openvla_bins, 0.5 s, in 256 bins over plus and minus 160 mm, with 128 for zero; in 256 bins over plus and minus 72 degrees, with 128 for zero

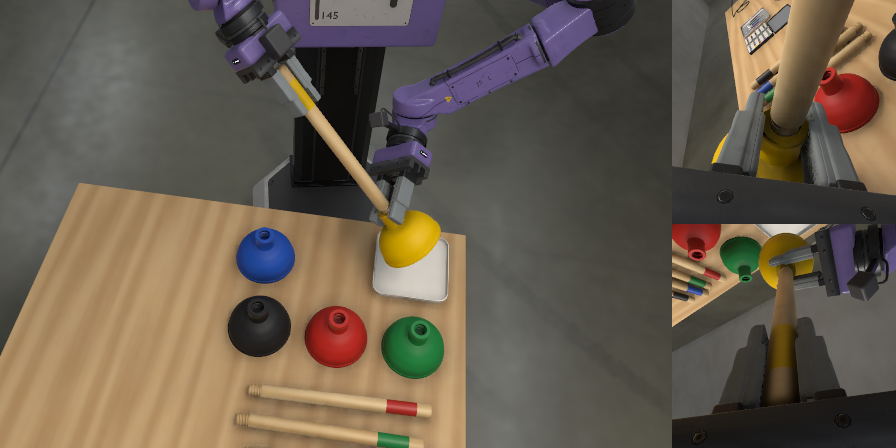R -48 -181 892, 57 70 43, 56 -71 42, 22. L 83 -13 990, -26 91 -33, -66 8 75, 31. Camera 990, 6 -55 -83

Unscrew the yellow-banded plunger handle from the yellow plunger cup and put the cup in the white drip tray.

128 128 127 116 114 119 0 128 128 128 128 128 128 0
